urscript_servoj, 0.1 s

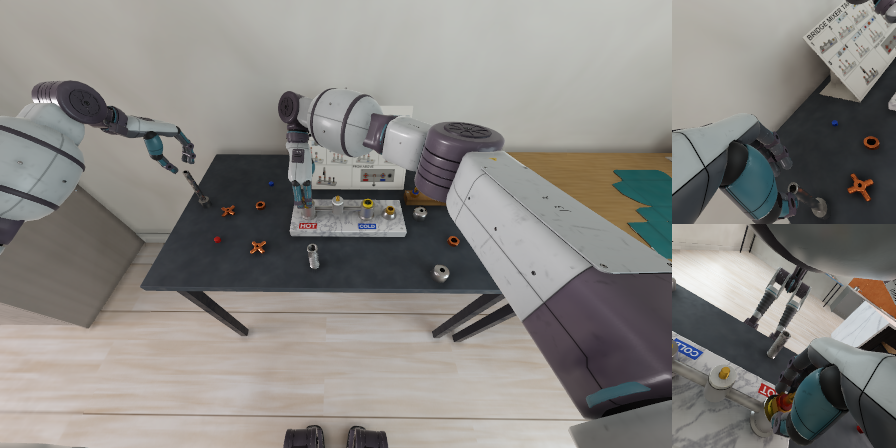R joints 104 3 -89 54 111 -105 -122, 722 104 893, 0 0 -100, -100 7 0, 26, tips 21 37 153, 34 83 155, 9 83 155. L joints 65 58 -23 88 70 -72 -11, 785 502 975, 0 0 -100, -93 36 0, 34, tips 21 -31 153, 34 -85 155, 9 -85 154. Torso joints 457. Base. Head 1 52. Camera 204 1 1408, 62 1 -78, 2 -100 0
servoj([1.8187, 0.0546, -1.5463, 0.9448, 1.9419, -1.8361, -2.1279]) # right
rq_move(200) # right
set_thumb([0.021, 0.037, 0.153]) # right
set_index([0.034, 0.083, 0.155]) # right
set_middle([0.009, 0.083, 0.155]) # right
servoj([1.1323, 1.0136, -0.4038, 1.5325, 1.2272, -1.2513, -0.1859]) # left
rq_move(182) # left
set_thumb([0.021, -0.031, 0.153]) # left
set_index([0.034, -0.085, 0.155]) # left
set_middle([0.009, -0.085, 0.154]) # left
set_torso([0.457])
set_base([0.000, 0.000, 0.0000])
set_head([0.0168, 0.9006])

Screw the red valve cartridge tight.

servoj([1.8190, 0.0545, -1.5470, 0.9462, 1.9412, -1.8373, -2.1300]) # right
rq_move(240) # right
set_thumb([0.023, 0.057, 0.147]) # right
set_index([0.032, 0.070, 0.152]) # right
set_middle([0.008, 0.071, 0.151]) # right
set_thumb([0.022, -0.031, 0.153]) # left
set_index([0.033, -0.085, 0.155]) # left
set_base([0.000, 0.000, 0.0002])
